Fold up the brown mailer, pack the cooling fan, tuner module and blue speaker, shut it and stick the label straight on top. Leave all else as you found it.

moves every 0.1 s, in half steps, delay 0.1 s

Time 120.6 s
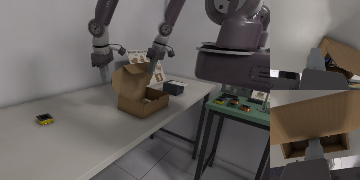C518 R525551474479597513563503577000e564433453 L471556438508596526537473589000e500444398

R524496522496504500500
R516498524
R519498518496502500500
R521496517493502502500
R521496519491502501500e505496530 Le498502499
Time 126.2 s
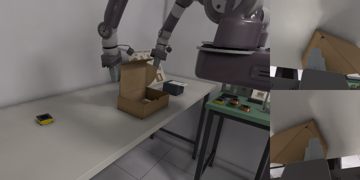C518 R534557513481596482578526557000e570446488 L480557445513597522537474589000e505446405

R483504444499500497500 L548504525499502497500
R514516454497500497500 L545516494
R534524462 L543526474499500497500
R541530467 L543532467
R541536467 L541536467
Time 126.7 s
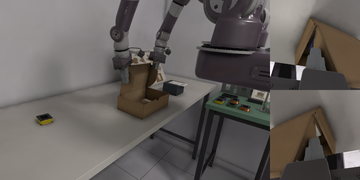C518 R532560499484597480578525557000e566445483 L493561449515597520538476589000e510446410

R540538469 L538538468
R538540468 L538540470
R538544470 L538546470
R536544475502500494500 L533546470496500500500
R534536485511500489500 L525538469487500506500
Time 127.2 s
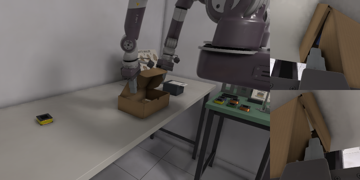C518 R543570490483597480578526558000e566448486 L504570441515597521538475589000e511450410

R534524490517500483500 L518526466480500512500
R535514492520500482500 L514516465474498516500
R535508494522500483500 L514510465476498516500
R531518493520500487500 L516520470483500515500
R530534488514500491500 L518536471487500510500
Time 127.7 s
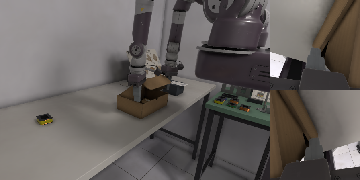C518 R551576488495600494580507560000e562450483 L508576433505600505539493592000e515451417

R530546484 L520548471
R529550481 L521552474
R521534485 L516536482e502534516
Le498514510
R501492498497500501500 L499494497504502500500e490496503
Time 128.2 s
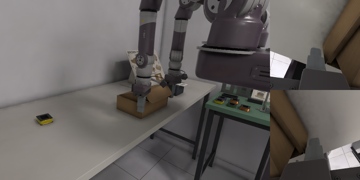C518 R557586486500600500580500560000e564460478 L512587428500600499539501592000e517460422

R497480503494500504500 L493482502508502497500e483484493
R494476504493500506500 L490476503510500495500e479480487
R493474506493500506500e500478522 L493476502512500492500e473478487
R493472506492500503500 L493474502512500492500
R494466510491500507500 L484468502516500493500
